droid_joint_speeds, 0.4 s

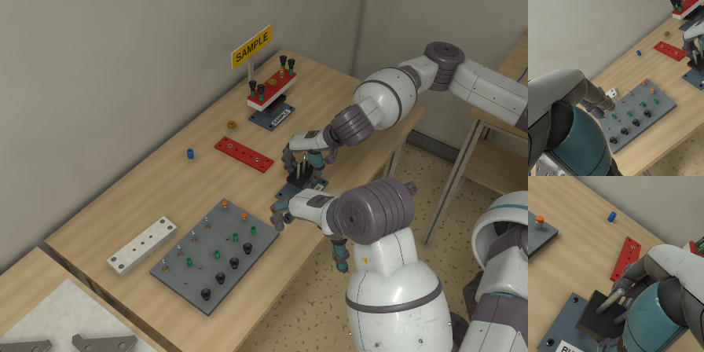R joints 126 5 -82 101 55 -94 83, 677 257 84, -1 0 -100, 99 15 -1, 48, tips 22 24 153, 34 92 154, 9 92 154. L joints -38 75 126 120 103 -101 18, 398 562 344, 0 0 -100, -100 0 0, 119, tips 21 14 152, 30 -130 154, 6 -130 154. Torso joints 285. Camera 92 997 1123, 47 -47 -75, -71 -71 0

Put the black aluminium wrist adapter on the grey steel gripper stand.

[-0.03, 0.00, -0.02, 0.00, -0.03, 0.01, 0.01, 0.72, 0.000, 0.000, 0.000, 0.000, 0.000, 0.000, 0.000, 0.000, 0.000, 0.00, 0.00, 0.00, 0.00, 0.00, 0.00, 0.00, 0.00, 0.000, 0.000, 0.000, 0.000, 0.000, 0.000, 0.000, 0.000, 0.000, 0.000]
